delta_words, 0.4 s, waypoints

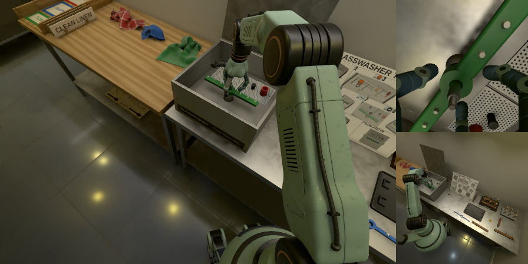R 147 602 605, -4 100 -3, 54 5 84, 63, tips 0 -43 146, 33 20 146, -33 19 146. Base. Head -8 58. Camera 736, 0 85 53, 100 0 0

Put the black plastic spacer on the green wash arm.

R right 24 up 50 near 13 tipaway 4 ccw 4 tipright 1 close 1t500504500i501501500m499500500 B500500500
